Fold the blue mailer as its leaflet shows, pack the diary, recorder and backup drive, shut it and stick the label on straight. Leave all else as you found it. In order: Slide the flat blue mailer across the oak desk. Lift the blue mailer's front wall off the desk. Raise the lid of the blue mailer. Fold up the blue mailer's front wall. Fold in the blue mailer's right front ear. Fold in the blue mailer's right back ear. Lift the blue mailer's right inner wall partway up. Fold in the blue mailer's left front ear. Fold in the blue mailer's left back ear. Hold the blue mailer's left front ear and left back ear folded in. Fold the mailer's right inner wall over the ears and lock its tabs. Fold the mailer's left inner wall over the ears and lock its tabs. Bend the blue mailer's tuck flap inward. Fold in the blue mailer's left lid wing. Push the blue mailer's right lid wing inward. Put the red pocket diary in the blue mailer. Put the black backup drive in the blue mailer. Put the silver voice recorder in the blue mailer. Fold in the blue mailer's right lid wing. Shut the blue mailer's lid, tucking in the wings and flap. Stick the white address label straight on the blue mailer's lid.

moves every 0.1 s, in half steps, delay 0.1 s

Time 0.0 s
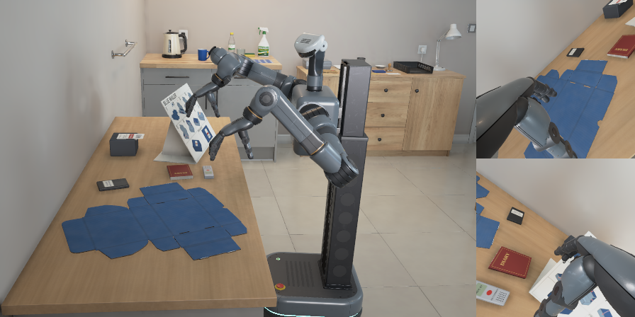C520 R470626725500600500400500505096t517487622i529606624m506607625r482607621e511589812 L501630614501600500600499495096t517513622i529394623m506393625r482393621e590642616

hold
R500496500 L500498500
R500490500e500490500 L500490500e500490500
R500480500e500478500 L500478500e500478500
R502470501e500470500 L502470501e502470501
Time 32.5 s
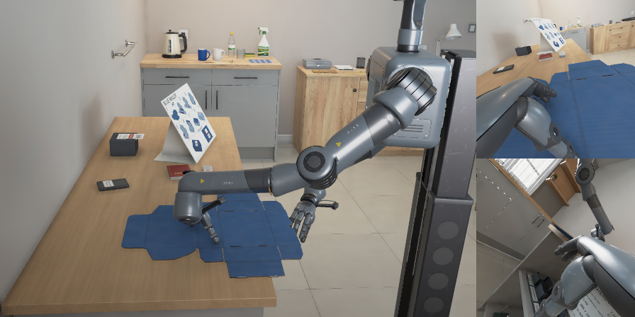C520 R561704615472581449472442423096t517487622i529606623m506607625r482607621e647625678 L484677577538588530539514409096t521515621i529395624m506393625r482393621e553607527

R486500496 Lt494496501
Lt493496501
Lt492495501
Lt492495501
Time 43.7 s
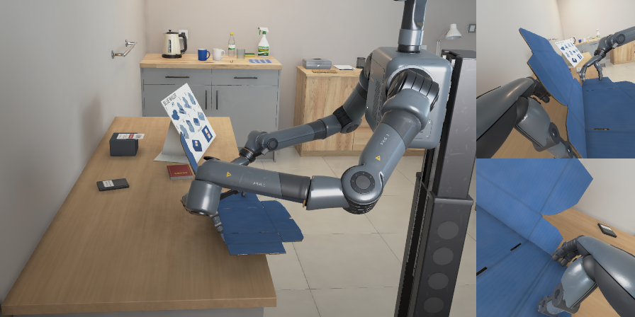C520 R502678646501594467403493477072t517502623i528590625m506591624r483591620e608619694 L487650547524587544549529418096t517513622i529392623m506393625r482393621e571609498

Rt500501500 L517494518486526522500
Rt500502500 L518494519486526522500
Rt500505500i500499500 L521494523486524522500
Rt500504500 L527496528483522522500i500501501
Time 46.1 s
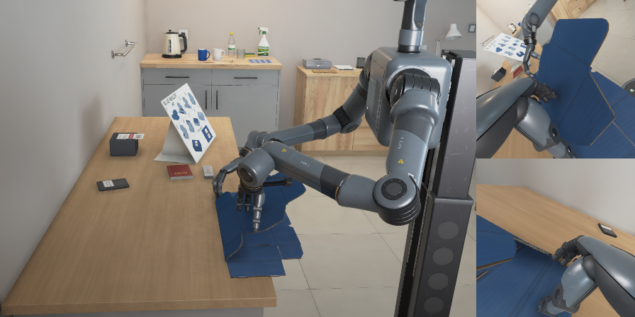C520 R502678646501594467403493477072t517502623i528590625m506591624r483592620e608619694 L517659561499600501506501400096t517513622i528401625m506393625r482393621e589609488

Li499506501
hold
hold
hold
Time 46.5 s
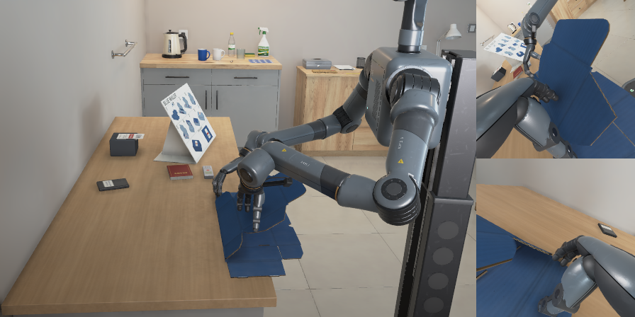C520 R502678646501594467403493477072t517502623i528590625m506591624r483592620e608619694 L517659561499600501506501400096t517513622i528404626m506393625r482393621e589609488

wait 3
Li500503501
hold
hold
L487496494t500495502i500503500m500505500r501506500
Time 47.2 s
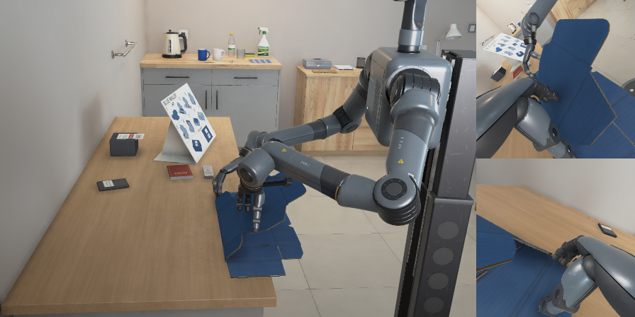C520 R502678646501594467403493477072t517502623i528590625m506591624r483592620e608619694 L517659561499600501506501400096t517513622i528405626m506393625r482393621e589609488

L475484484t500489502i500500499m500511500r501511500
L455470470t500489502m500511500r501511500
L438460457t500494500i500500499m500504500r500505500
L428464446t499500500i500498500r500503500
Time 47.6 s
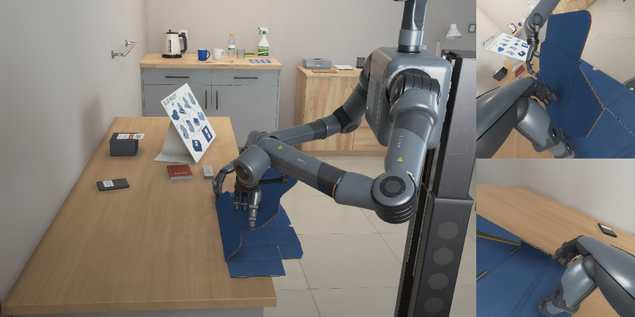C520 R502678646501594467403493477072t517502623i528590625m506591624r483592620e608619694 L513655557499600500506500400083t517504624i528405625m506403625r483403621e586607487

L423474438500496500500t500493501i500503500m500502500
L427488429499492497500t500482502i499510501m500506500
L434498421498492499500t501472500i499516501m500509500
L446504414500490500500t501476498i499513500m500508499
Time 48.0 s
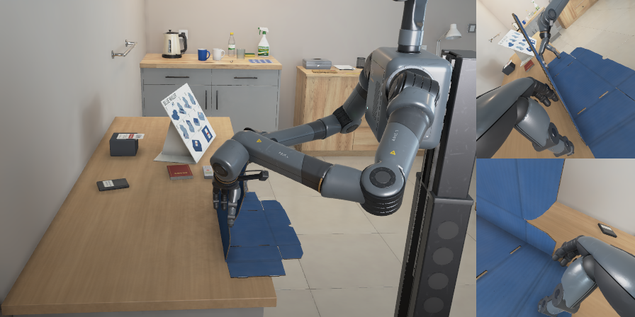C520 R502678646501594467403493477072t517502623i528590625m506591624r483592620e608619694 L498649544500600500509500400071t517495625i528409625m506406625r483406621e579603487

L464508412500488500500t500515498i501492499m500497500
L494510429500490500500
L526512450498492499500
L558510478
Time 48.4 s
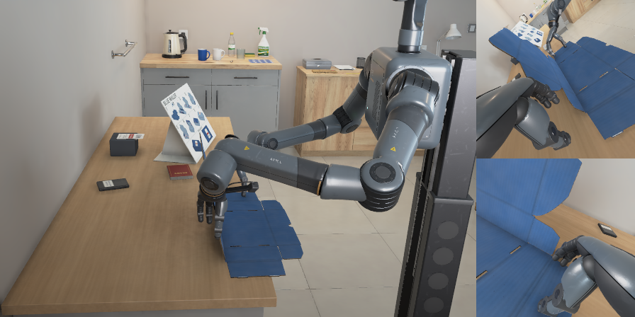C520 R502678646501594467403493477072t517502623i528590625m506591624r483592620e608619694 L491649527500600501516501401059t517486625i527413626m506409625r483406621e579600485

L580508502
L581510526
L566512545
L541514570
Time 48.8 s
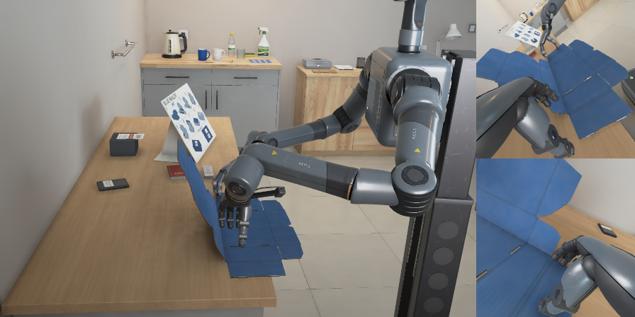C520 R502678646501594467403493477072t517502623i528590625m506591624r483592620e608619694 L508651524499600500518500402078t517500624i528407625m506406625r483406621e594599479

L519516589
L506518600
L500518605500500500500
L499518607
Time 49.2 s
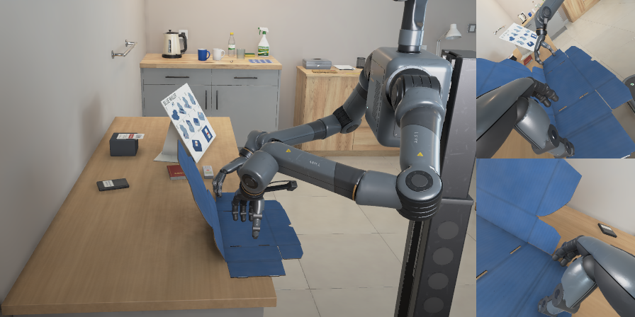C520 R502678646501594467403493477072t517502623i528590625m506591624r483592620e608619694 L515654542500600500518500402078t517501624i528407625m506406625r483406621e596603480

L500520605
L499528600501500503500
L498540594499500504500
L497558577498500506500
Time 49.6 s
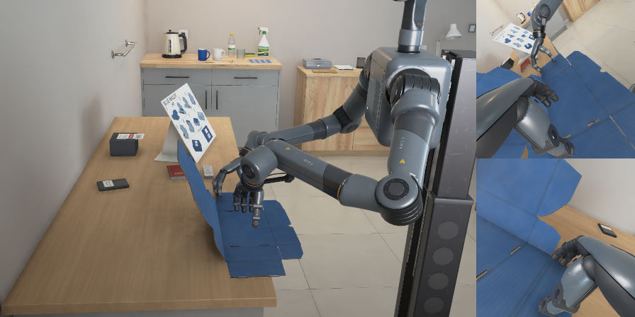C520 R502678646501594467403493477072t517502623i528590625m506591624r483592620e608619694 L516658564499600500519500402078t517501624i528407625m506406625r483406621e589610488

L495572559500500507500
L496580536
L495576516
L495560504
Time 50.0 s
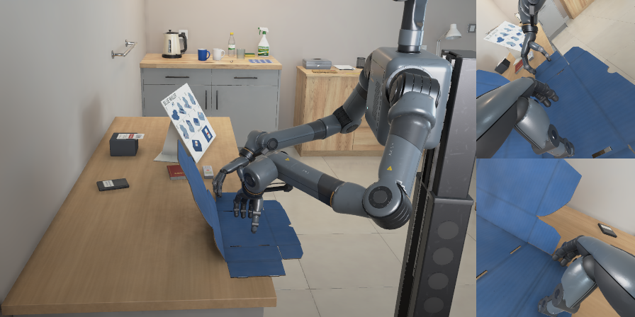C520 R502678646501594467403493477072t517502623i528590625m506591624r483592620e608619694 L516672577495600499518500402078t517501624i528407625m506406625r483406621e587617497

L496544502
L496528499
L495530497
hold
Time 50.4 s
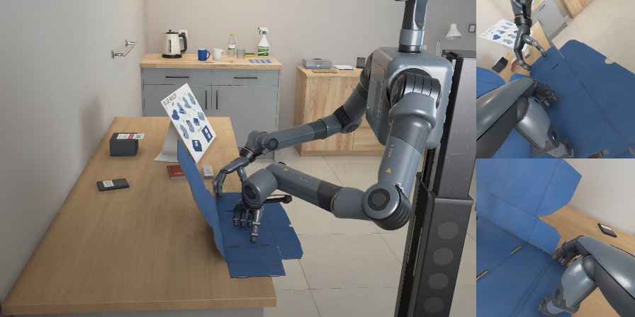C520 R502678646501594467403493477071t517503623i528590625m506591624r483593621e608619694 L516678578494600500518501402079t517502623i528407625m506406625r483406621e588619499

L496530495t499497501i500498500
hold
hold
R504524501t500499500m500501500 Lt499496500i500497499
R506510502t500496500i500503500m500503500r500501501 L496530495498500499500
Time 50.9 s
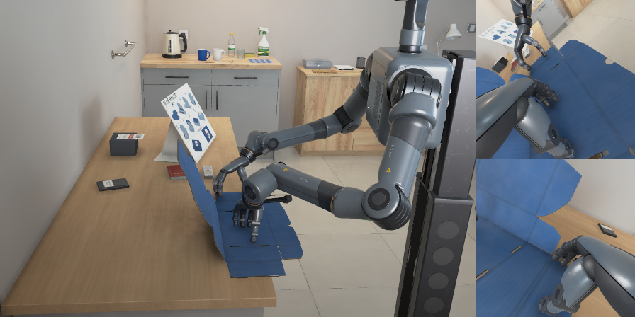C520 R502678646501594467403493477071t517503623i528590625m506591624r483593621e608619694 L516678578494600500518501402079t517502624i528408625m506406625r483406621e588619499

R509484501497500493500t500491500i501508500m500508500r500505501 Li500499500m500501500
R509460501499498494500t500489500i501508501m500511500r499506500 Lt500490501i500503501m500502500
R511450498498490499500t500491500i501508500 Lt500491501i500502501
R520464494502482501500r500504500 Lt500493501i500501500m500501500
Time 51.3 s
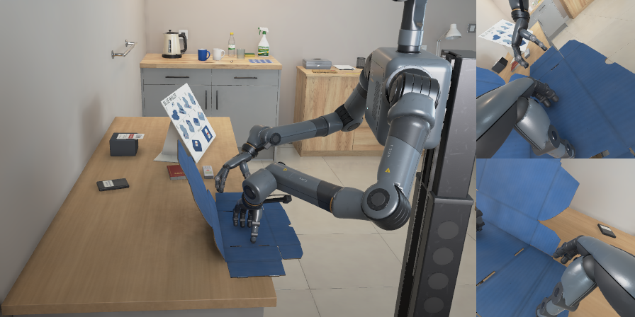C520 R505672646504594467403495475090t517493623i528600625m506600625r483600621e610618696 L516679578494600500518501402079t517503623i528408625m506407625r483406621e588619499

R526482493502474504500 Lt499494501i500501500
R530496491503468507500 Lt499495501i500500501m500499500
R528502490503466507500
R529502488505464508500 Lt499496501i500499500
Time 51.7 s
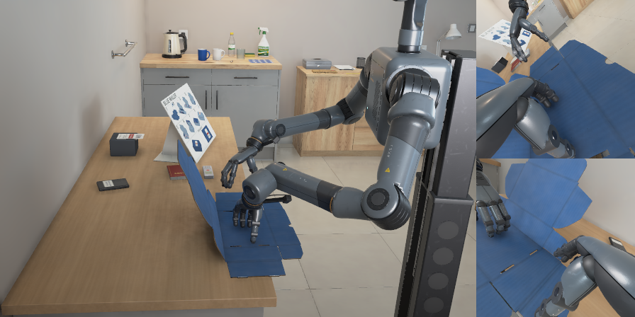C520 R513668644506595470411492456095t517491623i529602625m506603625r482603621e612613702 L516679578494600500518501402079t517503623i528408625m506407625r483406621e588619499

R527502489505464508500
R527502489503464507500 Lt499494501
R524502489503464507500 Li500499500
R522500488505464508500 L497530493t499495500
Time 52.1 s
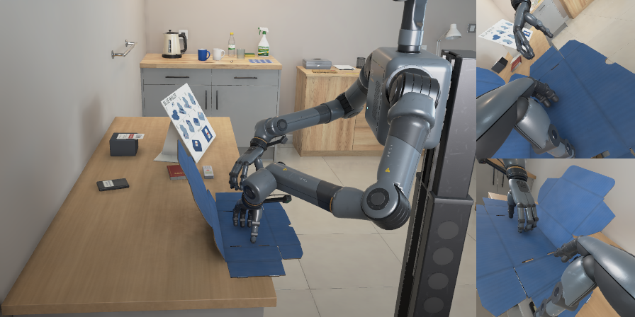C520 R520668642507596474426488433095t517491623i529602625m506603625r482603621e612608706 L516679579494600500518501402079t517503623i528409625m506407625r483406621e588619499

R522500488505464508500
R522502488505466508500
R522504488503466507500 Lt499496501i500499500
R525504488502464508500
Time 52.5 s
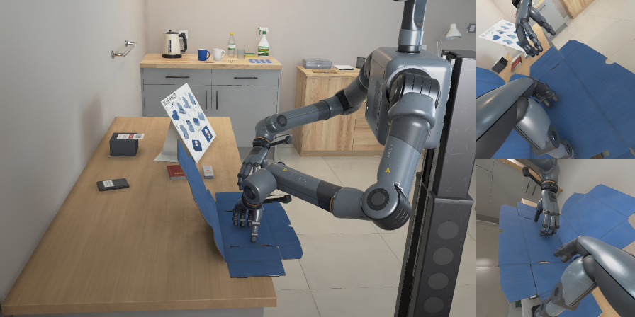C520 R526667640507598479448486416095t517491623i529602625m506603625r482603621e611605708 L516679578494600500518501402079t517503623i528408625m506407625r483406621e588619499

R535506487499464509500
R548508486496466509500 Li500498500
R554510487495468511500 Lm500499500
R558512488494468513500
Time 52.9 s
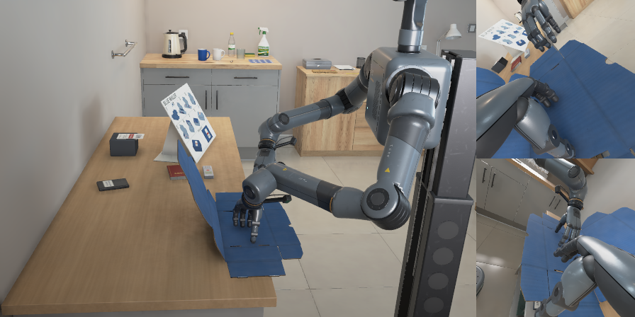C520 R535668637504598479473481406095t517491623i529602625m506603625r482603621e612604709 L516679579494600500518501402079t517503623i528408624m506407625r483406621e588619499

R558514485492468512500
R554518483489470510500
R555526481483480508500
R556536477477492506500
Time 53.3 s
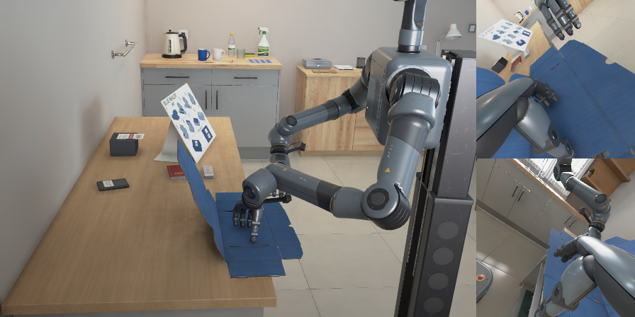C520 R549671633500596473497473404095t517491623i529602625m506603625r482603621e618604710 L516679579494600500518501402080t517503623i528408624m506406625r483406621e588619499

R552544475472502503500
R552552472467508500500
R546560470470514502500
R535570468478520505500
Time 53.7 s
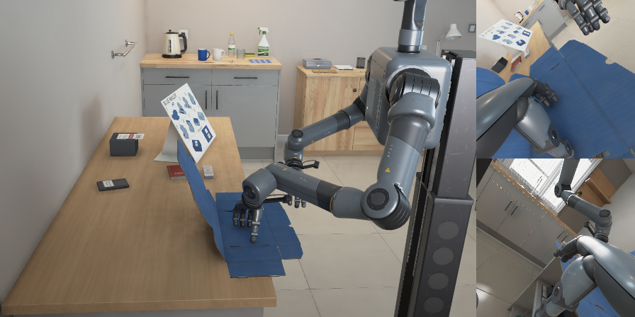C520 R562680627496588452495452412095t517491623i529602625m506603625r482603621e630609706 L516679579494600500518501402080t517503623i528408624m506406625r483406621e588619499

R524582468487526506500
R514584468494530506500
R506554480499520504500
R499518494
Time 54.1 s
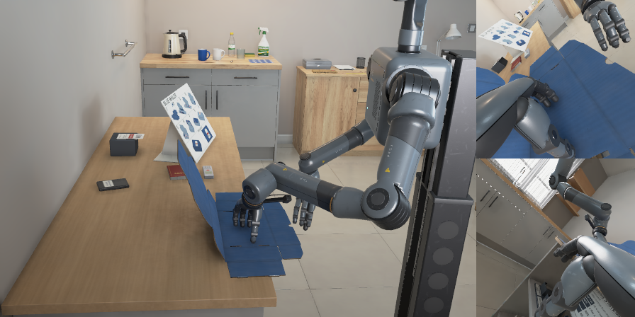C520 R567696619483582446482443420095t517491623i529602625m506603625r482603621e641618694 L516679579494600500518501402080t517503623i528408624m506406625r483406621e588619499

hold
hold
hold
hold
hold
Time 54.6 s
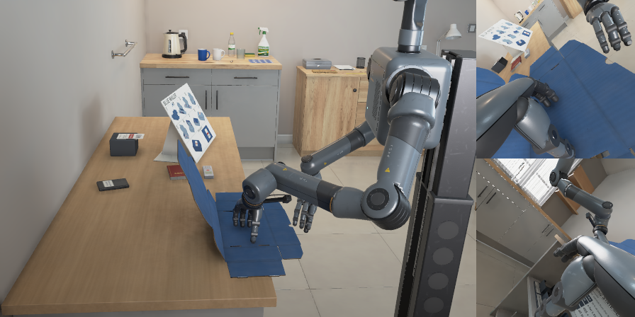C520 R567696619481583447482444419095t517491623i529602625m506603625r482603621e642619693 L516679579494600500518501402080t517503623i528408624m506406625r483406621e588619499

R494502501
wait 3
R489526488499510502500e500512481
R480548475498518503500e502526461
R469534475498516503500e491524466
R456502483e482512488
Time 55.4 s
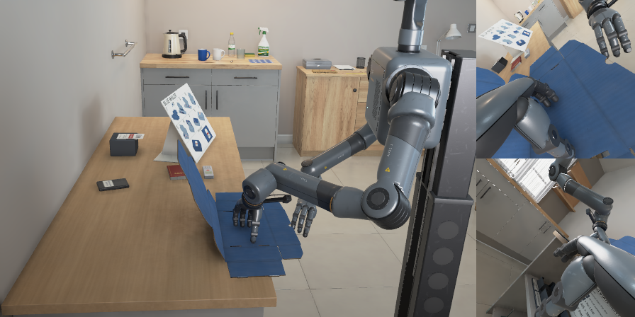C520 R565701617477582447477443421095t517491623i529602625m506603625r482603621e642622688 L516679579494600500518501402080t517503623i528408624m506406625r483406621e588619499

R462472492
R473450497501498498500
R478436500501490498500
R475428502503484499500r500502499
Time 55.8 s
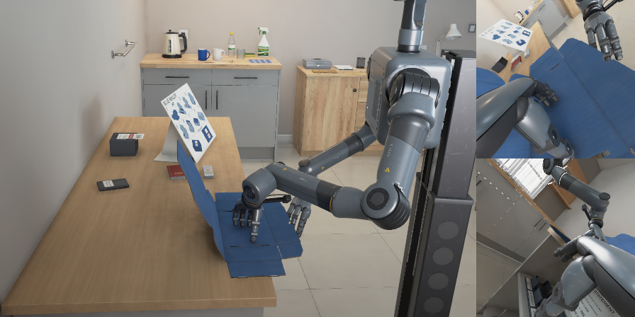C520 R559697615475582448476443422095t517491623i529602625m506603625r483601622e639622689 L516679579494600500518501402080t518503623i528408624m506406625r483406621e588619499

R467428507508476495500
R456434509512472493500
R447442508517472492500r500504498
R439450506521474490500r500505498 L500530493
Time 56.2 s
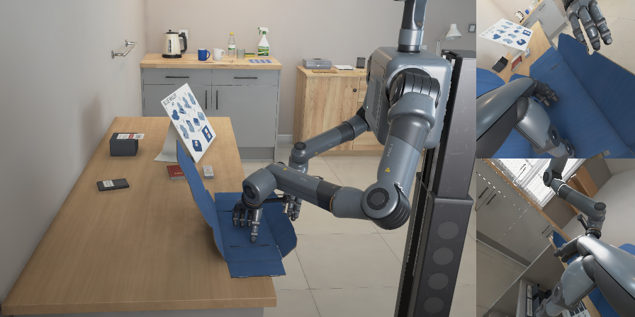C520 R554682616485585449488448416095t517491623i529602625m506603625r483600622e630616698 L516679579494600500519501402080t518503623i528408624m506406625r483406621e588619499

R433460504523476491500
R427468502524478492500r500505499e395480503
R425480498523482494500
R428494496522488495500r500505499
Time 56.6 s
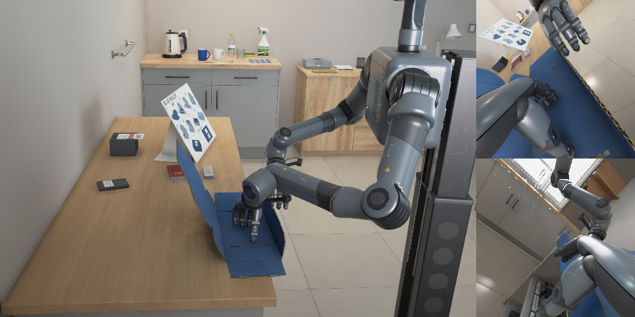C520 R542674618498593463502463407095t517491623i529602625m506603625r482602621e610612702 L516679579494600500519501402080t518503623i528408624m506406625r483406621e588619499

R443504496516494498500
R457508496512498500500
R472508499
R484508499
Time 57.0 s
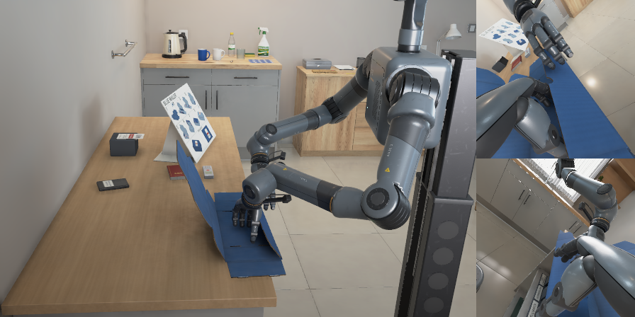C520 R531674618502597475508475404095t517491623i529602625m506603624r482606620e597611698 L516679579494600500519501402080t518503623i528408624m506406625r483406621e588619499

Rr500499500
hold
Rr500498500
Rr500498501
R492504502r500497501
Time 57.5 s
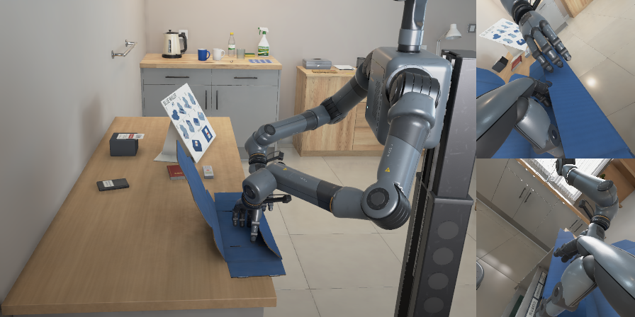C520 R530674618501597475508475403095t517491623i529602625m506603625r482606620e596611697 L516679578494600500519501402080t518503623i528408624m506406625r483406621e588619499

Rr500497501
Rr500496501
hold
Rr500495501
hold
Rr501495502
Rr501495502
Rr501494502
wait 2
R503502514503504502500
R514498530506504506500r501494501
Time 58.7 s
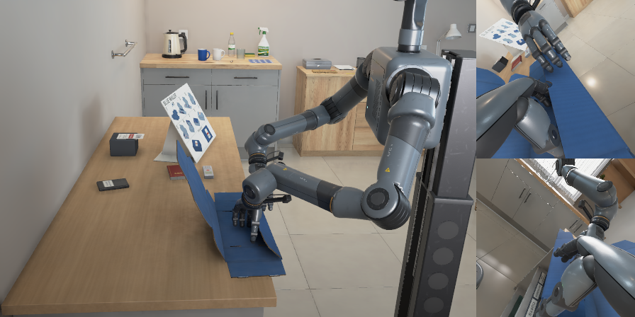C520 R530674618501597475508475404095t517491623i529602625m506603625r482604621e596611697 L516679578494600500519501402080t518503623i528408624m506406625r483406621e588619499

R532494554506504509500
R546494573505504510500
R552502584504504512500r500498500
R553512587503504514500r500500499
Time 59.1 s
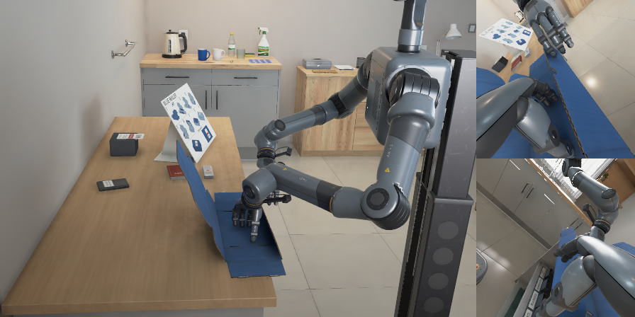C520 R537672628493597478508479403095t517491623i529602625m506603624r483599622e607607706 L516679578494600500519501402080t518503623i528408624m506406625r483406621e588619499

R547526588503504517500r500502499
R536538583505504518500r500504499
R519538565503504514500
R506534549502502511500
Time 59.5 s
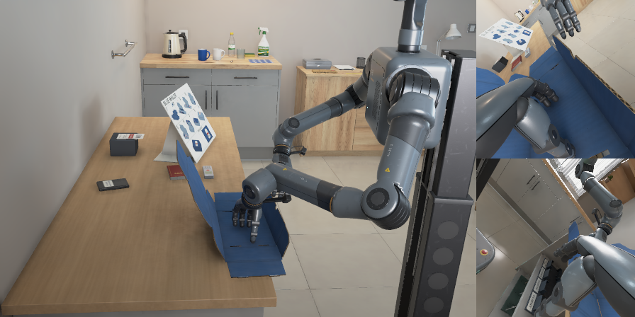C520 R546675644482596480507481402095t517491623i529602625m506603624r483600621e624599713 L516679579494600500519501402080t518503623i528408624m506406625r483406621e588619499

R499520528r500501500
R496508509
hold
hold
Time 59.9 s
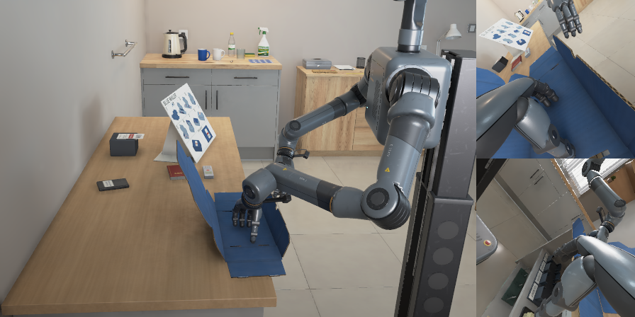C520 R548681653475595482507483402095t517491623i529602625m506603624r482603621e628598713 L516679578494600500519501402080t518503623i528408624m506406625r483406621e588619499

hold
R483502496
R470502495
R452502490
R438500486e453520488
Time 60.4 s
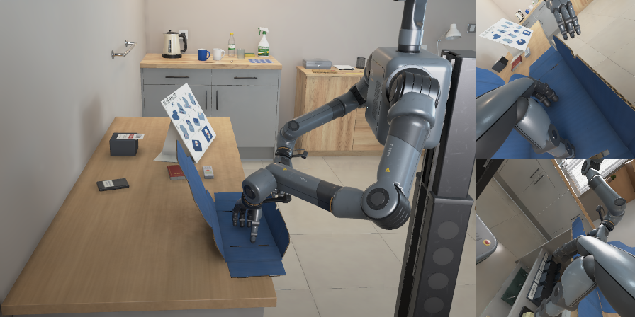C520 R547681653475595482507483402095t517491623i529602625m506603624r482603621e626599713 L516679578494600500519501402080t518503623i528408624m506406625r483406621e588619499

R434496483501506498500e452514490
R443492482503512495500e463510490
R460488481507520490500
R474486481509528487500
